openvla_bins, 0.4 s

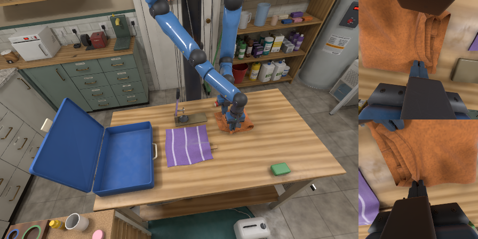R 317 50 986, 8 65 75, 99 -11 -1, 5. L 292 -49 1070, 10 75 65, -99 12 2, 4. Base. Camera 837, -8 -65 -75

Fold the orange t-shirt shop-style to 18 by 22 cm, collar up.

128 131 131 128 128 128 0 128 130 131 128 128 128 0 128 128 128
